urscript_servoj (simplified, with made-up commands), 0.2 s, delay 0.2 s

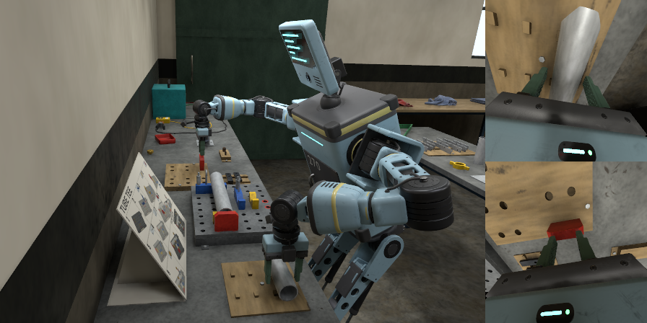R joints 108 80 -83 92 -91 92 15, 448 -544 106, 0 0 -100, -6 -100 0, 38. L joints 132 74 -123 123 -93 74 -49, 389 366 37, -1 -1 -100, -99 11 1, 69. Torso joints 434. Base. Camera 742 1139 649, -27 -91 -33, -96 27 4
right: servoj([1.8852, 1.4013, -1.4405, 1.5992, -1.5850, 1.6045, 0.2532])
right: rq_move(168)
left: servoj([2.2973, 1.2960, -2.1407, 2.1396, -1.6314, 1.3001, -0.8546])
left: rq_move(94)
set_torso([0.434])
set_base([0.000, 0.000, 0.0000])

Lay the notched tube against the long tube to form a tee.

right: rq_move(36)
left: rq_move(220)
